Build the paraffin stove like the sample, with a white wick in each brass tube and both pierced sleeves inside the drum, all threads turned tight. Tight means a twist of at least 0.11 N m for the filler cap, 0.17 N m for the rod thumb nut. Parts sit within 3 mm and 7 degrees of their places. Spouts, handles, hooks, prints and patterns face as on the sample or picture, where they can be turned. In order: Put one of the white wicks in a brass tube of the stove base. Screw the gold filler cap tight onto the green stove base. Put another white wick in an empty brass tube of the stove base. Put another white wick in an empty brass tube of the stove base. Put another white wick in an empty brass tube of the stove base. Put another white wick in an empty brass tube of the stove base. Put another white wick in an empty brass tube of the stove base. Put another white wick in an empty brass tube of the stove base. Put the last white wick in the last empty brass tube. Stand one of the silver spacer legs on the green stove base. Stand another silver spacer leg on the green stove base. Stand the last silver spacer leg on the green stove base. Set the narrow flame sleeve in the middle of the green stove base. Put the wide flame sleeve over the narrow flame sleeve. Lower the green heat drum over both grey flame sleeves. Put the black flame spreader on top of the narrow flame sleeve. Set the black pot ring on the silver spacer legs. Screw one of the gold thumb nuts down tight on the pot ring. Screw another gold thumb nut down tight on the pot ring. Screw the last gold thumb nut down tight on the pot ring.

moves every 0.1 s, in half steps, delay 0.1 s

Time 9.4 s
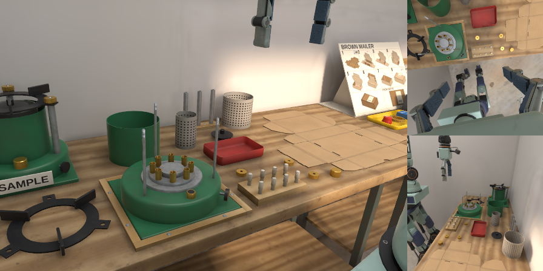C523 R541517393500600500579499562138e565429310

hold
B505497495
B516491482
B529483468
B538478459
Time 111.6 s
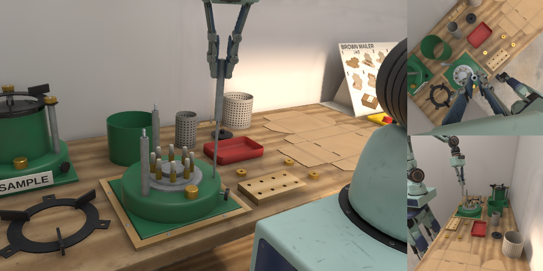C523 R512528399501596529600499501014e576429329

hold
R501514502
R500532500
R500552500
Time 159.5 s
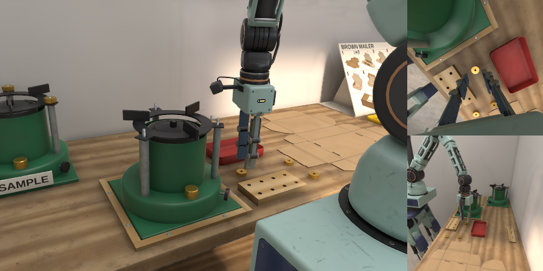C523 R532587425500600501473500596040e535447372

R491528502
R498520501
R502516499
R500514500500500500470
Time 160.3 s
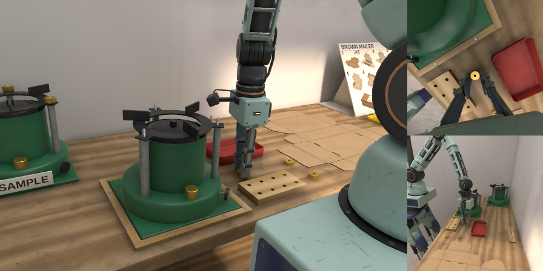C523 R530594426500600501473500596025e533451377

R494486502500496500500
R485470507500488500500
R468450518500474500500e495484475
R454436525498460501500e497484474
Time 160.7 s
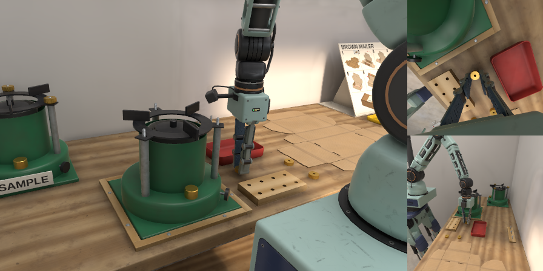C523 R529591427500600501469499595024e534450375

R441428529497448500500
R436428527500442500500
R433430522500438500500
R432428515500436500500
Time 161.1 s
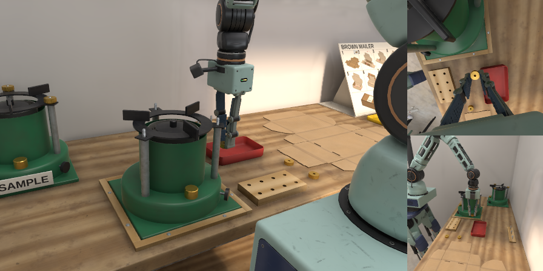C523 R517576432500600500437500578024e533446370

R431430505498434501500
R432430496498434501500
R433430488500434500500
R434428480500434500500
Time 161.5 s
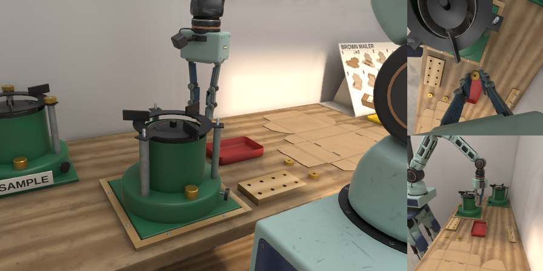C523 R502560434500600500408500538024e535444366

R436430470498434501500
R438438463498436501500
R440464453498436501500
R443492446498436501500e490496482
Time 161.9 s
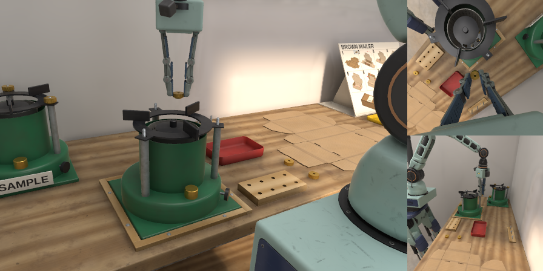C523 R489545428500600501401500490024e536441362

R457510455500450500500
R472512469500468500500
R487508485498484501500
hold
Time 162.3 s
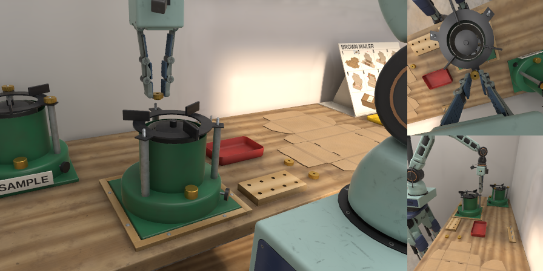C523 R479545418500600501411501454024e534440359

hold
hold
R501506502
R501514502
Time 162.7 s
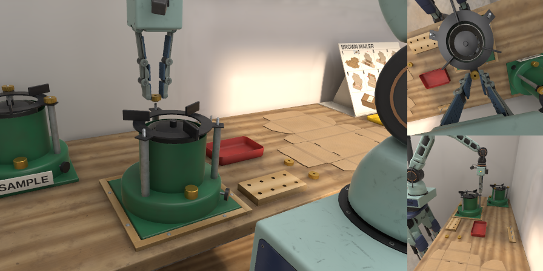C523 R478546418500600500412500452024e534440359

R501516502
R500512500
hold
R500502500
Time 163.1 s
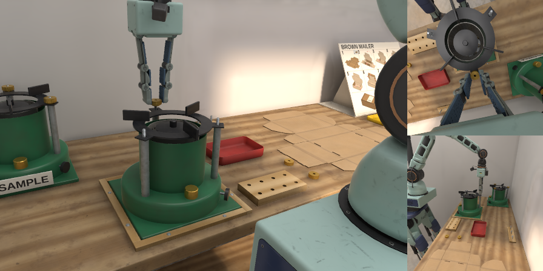C523 R479549418500600500412500452024e533441360

hold
hold
R500504500
R500508500
R500510500
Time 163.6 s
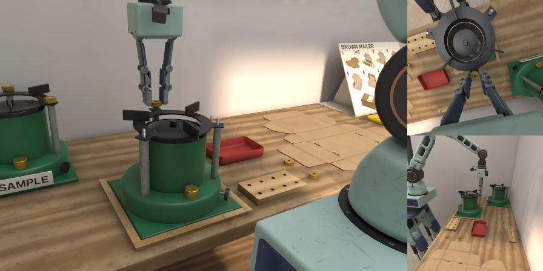C523 R479549418500600500412500452024e533441360

R500506500500504500500
R500506500500524500500
R500506500500548500500
R500506500500576500500
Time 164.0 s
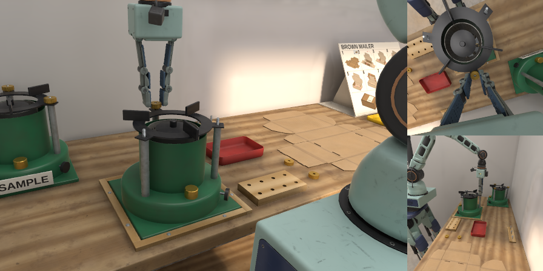C523 R478550418499600500407499463024e533441360

R500506500502598499500
R500506500500610500500
R500506500500612500500
R498506501500612500500e476504484
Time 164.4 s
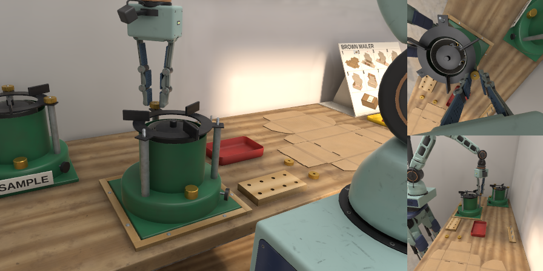C523 R479550418499600500406499534024e530441358

R498504501500612500500
R498504501500610500500
R498504501500610500500
R497504503500612500500
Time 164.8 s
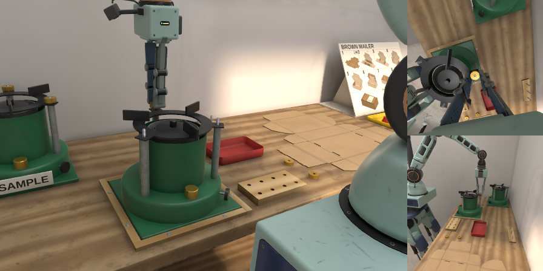C523 R479550418500600500461500592024e526442354

R497504503502612499500
R498504504502612499500
R498504504501610502500e475506482
R498502504501610502500
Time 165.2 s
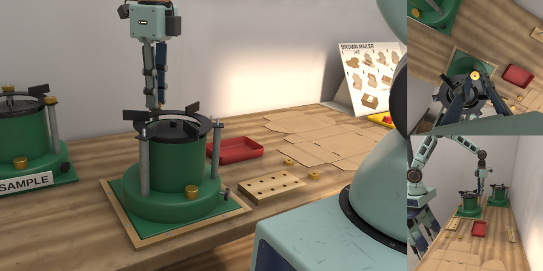C523 R479550417501600499542500591024e523443352

R497502505503612500500
R498502507502612499500
R499502506501610502500
R501502504501612502500
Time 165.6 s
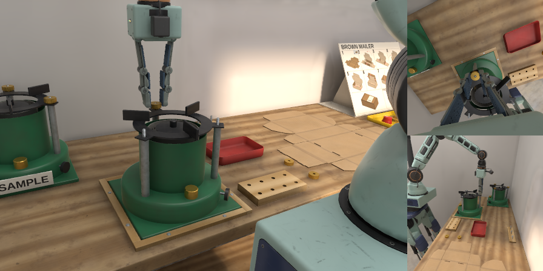C523 R478551417501600499595500531024e518444348

R500502503501612502500e472512479
R500500503502612499500
R498500504502610499500
R498500504501610502500
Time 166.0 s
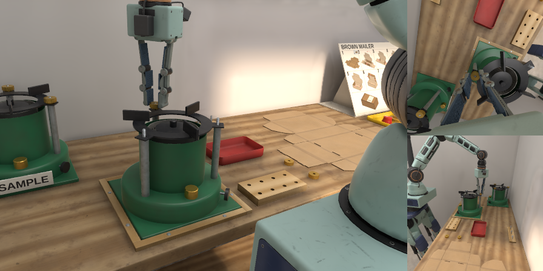C523 R479551417500600499587499450023e512446344

R498500504501612502500
R498500504503612500500
R497498505503610500500e467522476
R497498505503612500500
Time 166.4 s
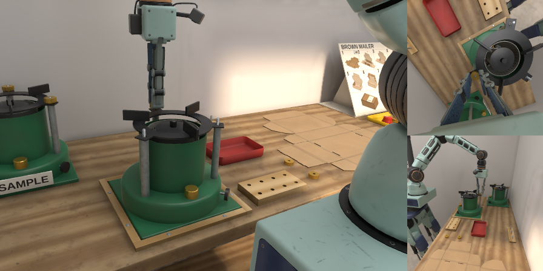C523 R479551417500600499523499403023e507449340

R498498507503608500500
R498498507503588500500
R498498507504560502511
R496498508503512500500
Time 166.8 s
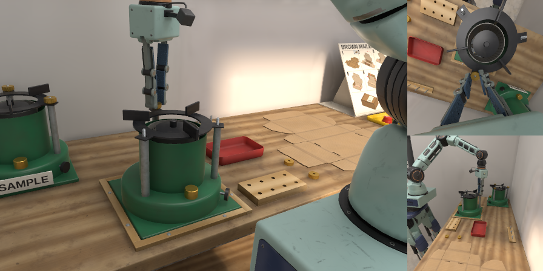C523 R479551417500600499454499411023e501454337

R496498508503464500500
R501500502500426500500e518484509
R502498499500402500500
R499498498500392500500
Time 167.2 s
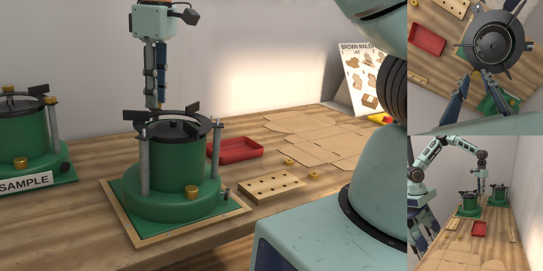C523 R479551418500600500485500401035e502453337

R500500500502390499500
R502500499502390499500
R500498500499390498500
R500498500499392498500e522488518
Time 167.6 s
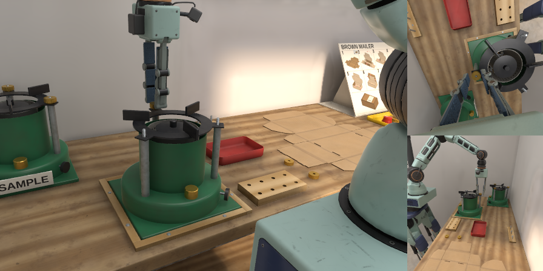C523 R478551418500600500564500423035e509448341

R500500500500392500500
R500500497500390500500
R500500500499392498500
R500500500499392498500
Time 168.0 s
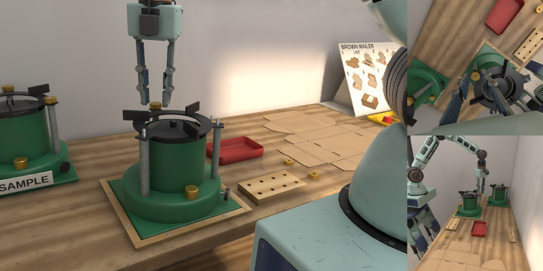C523 R479550418500600500600500494035e515445345

R499500498500390500500e519494513
R500500500500392500500
R500502500499392498500
R500500500499390498500
